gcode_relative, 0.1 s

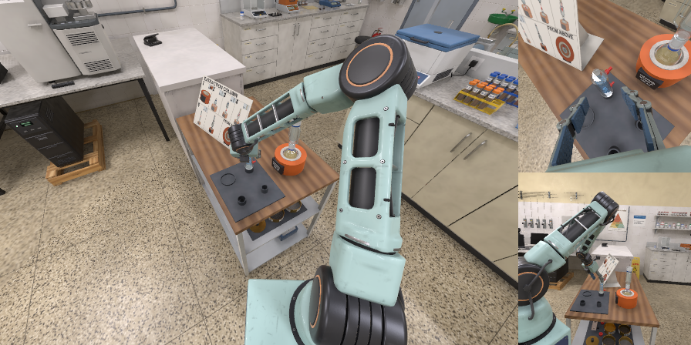R 596 202 175, 58 1 -82, 0 -100 0, 71. Camera -2 137 766, 65 2 -76, 2 -100 0

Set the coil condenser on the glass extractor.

G91 G1 X0.1 Y0.2 Z-0.9 A-0.1 B0.0 C0.2 S70.8
